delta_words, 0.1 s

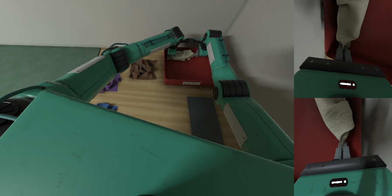R 366 603 675, 2 92 39, 5 -39 92, 3. L 164 602 683, 2 92 38, -5 38 -92, 4. Base. Head 18 62. Camera 655, 0 89 46, 100 0 0

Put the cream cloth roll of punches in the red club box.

R right 0 tipaway 0 close 3 L right 0 tipaway 0 close 1 B500500500 E499500
